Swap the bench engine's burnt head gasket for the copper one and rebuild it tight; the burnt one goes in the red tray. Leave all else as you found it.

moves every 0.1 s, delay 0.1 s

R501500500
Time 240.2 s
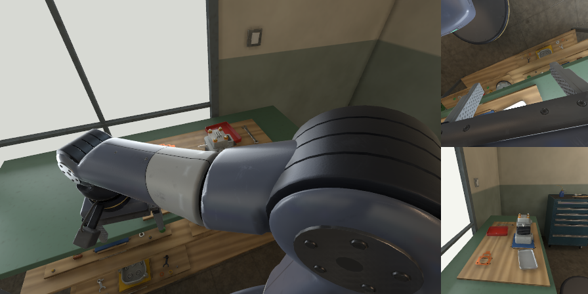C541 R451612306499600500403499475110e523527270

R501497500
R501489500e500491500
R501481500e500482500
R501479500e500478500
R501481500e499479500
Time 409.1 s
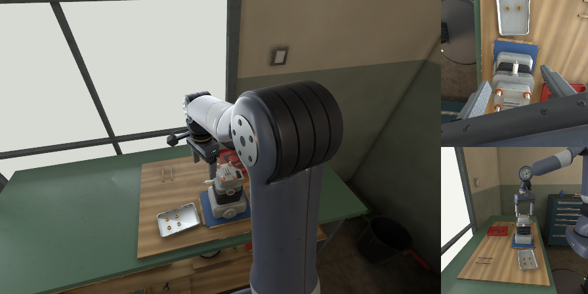C541 R484625366501600500433500574078e517533296

R454529485499470501460
R457536487499471500461
R461541488500472501500
R466544489500472501500
R473548491500471501500
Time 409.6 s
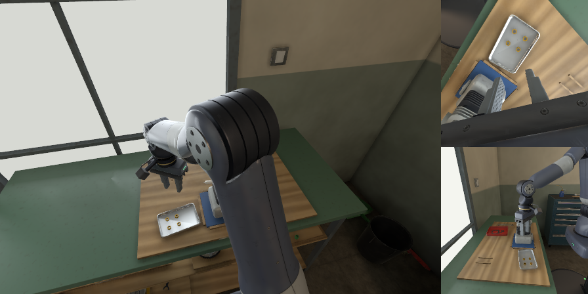C541 R458642358500600500404501527033e503539302

R480551494500470501500
R487551495500472501500
R494548497500475501500
R499539499500480501500
R501529499500485500500
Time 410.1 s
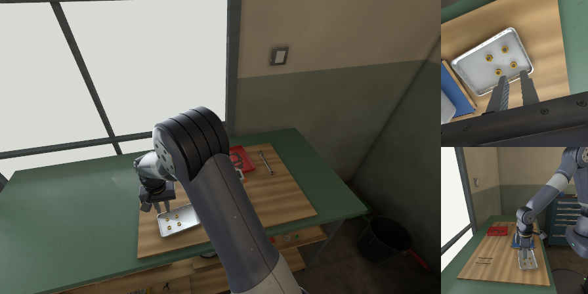C541 R448673355500600500405500470021e487554313

R502517499500491500500
R501506500
hold
hold
R501499499
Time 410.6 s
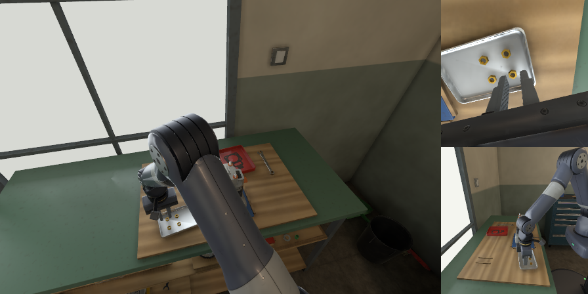C541 R448679355500600500409500459021e485556315

hold
hold
R502499499
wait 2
R502503500
R503507500
R503508499
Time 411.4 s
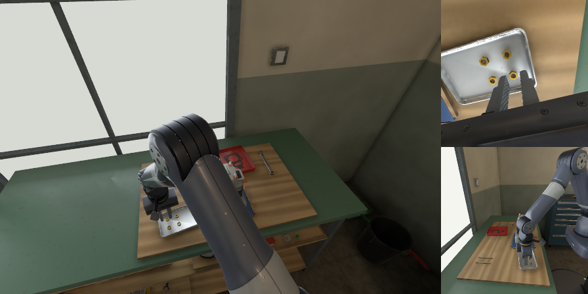C541 R448680355500600500409500460021e485556315

R502507499
hold
R501501500500500500479
hold
hold
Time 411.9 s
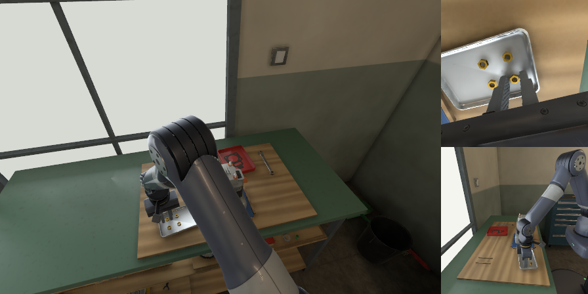C541 R449683355500600500409500460013e485558316

hold
R501498499
R501492499
R501484499500498501500
R503472500500486501500
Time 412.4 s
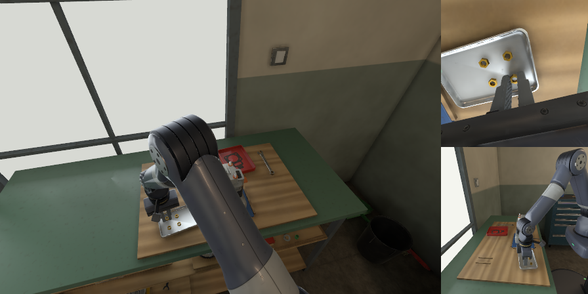C541 R449680355500600500409500459012e486556315

R508460501500472500500
R518451502500461500500
R529447504500454500500
R538448506500452500500
R542451507499453500500
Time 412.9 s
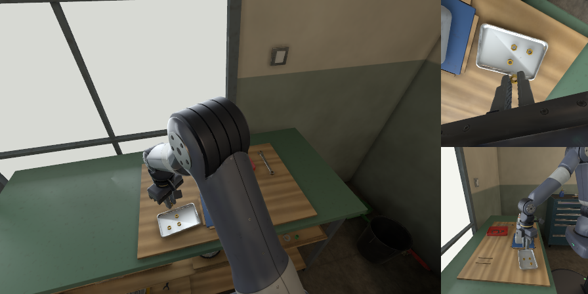C541 R460654357499600500460500408012e501542305

R544452506499453499500
R544453507500452500500
R546456507500452500500
R549461507500452500500
R550475508500455500500
